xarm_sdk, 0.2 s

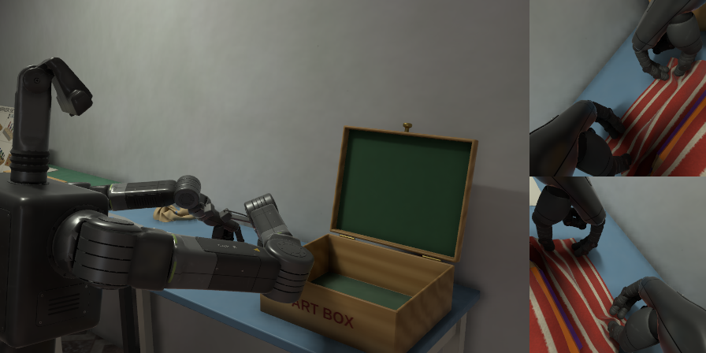R 645 -76 13, 0 0 -100, 93 37 0, 8, tips 15 38 122, 23 60 124, 6 62 124, -10 40 62, -21 40 56. L 647 78 15, 0 0 -100, -93 38 0, 30, tips 15 -25 125, 24 -71 126, 7 -69 126, -10 -41 66, -22 -39 60. Base. Camera -420 -943 615, 75 62 -25, 63 -77 -1
right.set_servo_cartesian([644.8, -76.1, 13.4, -179.9, -0.1, 111.9])
right.set_gripper_position(72)
right.move_thumb(15.5, 37.9, 122.5)
right.move_index(23.0, 60.1, 123.8)
right.move_middle(6.3, 62.0, 123.8)
right.move_ring(-9.6, 40.1, 62.1)
right.move_little(-20.5, 39.6, 55.8)
left.set_servo_cartesian([646.6, 77.5, 15.3, 179.9, 0.2, -112.1])
left.set_gripper_position(265)
left.move_thumb(14.8, -24.8, 125.0)
left.move_index(24.2, -70.6, 125.8)
left.move_middle(6.9, -68.9, 125.7)
left.move_ring(-9.6, -40.6, 66.4)
left.move_little(-21.5, -39.3, 60.0)
base.move(0.0, 0.0, 0.0)

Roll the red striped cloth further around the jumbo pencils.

right.set_servo_cartesian([644.4, -77.2, 24.5, -179.7, 0.0, 111.9])
right.set_gripper_position(240)
right.move_thumb(15.5, 26.9, 124.4)
right.move_index(24.0, 67.1, 125.8)
right.move_middle(6.3, 66.0, 125.8)
right.move_ring(-9.6, 41.1, 65.1)
right.move_little(-20.5, 39.6, 57.8)
left.set_servo_cartesian([646.2, 78.5, 23.5, 179.7, 0.3, -112.1])
left.set_gripper_position(399)
left.move_thumb(15.5, -15.2, 124.5)
left.move_index(24.2, -76.2, 125.6)
left.move_middle(6.6, -74.6, 125.6)
left.move_ring(-9.7, -40.6, 66.5)
left.move_little(-21.4, -39.3, 60.0)
base.move(-0.1, 0.0, 0.0)
